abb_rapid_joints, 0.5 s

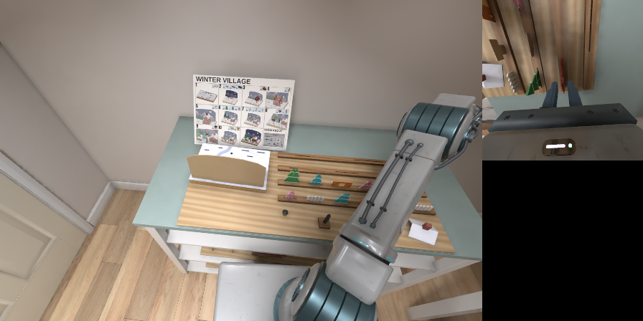R joints 33 59 -21 59 20 65 40, 549 -462 911, 0 -1 -100, 100 -5 0, 19. Torso joints 535. Base. Camera 0 154 1542, 64 3 -77, 5 -100 0
MoveAbsJ [33.5,59.3,-21.2,58.8,19.8,64.9,39.6], vmax, fine, tool0;
g_MoveTo 18.8;
Set_torso [535.0];
Set_base [0.0,0.0,0.0];

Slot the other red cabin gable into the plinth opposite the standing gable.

MoveAbsJ [33.5,60.7,-20.9,58.5,20.0,63.8,39.7], vmax, fine, tool0;
